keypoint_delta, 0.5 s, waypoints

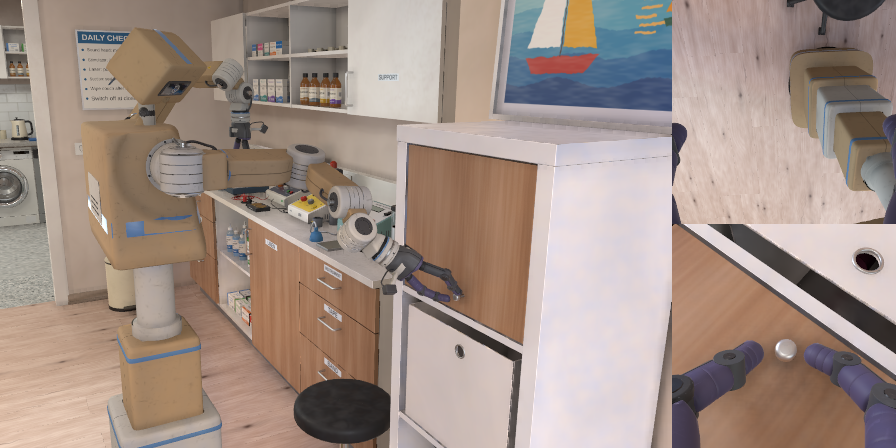R 239 440 1198, 83 55 -1, -39 60 70, 27, tips 0 -22 146, 0 21 147. L -294 281 1885, 0 100 0, 48 0 -88, 126, tips 0 75 146, 0 -74 147. Camera 1578, 0 24 97, 100 0 0

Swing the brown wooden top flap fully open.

R519508506501497496499502503i500500500 L500500500
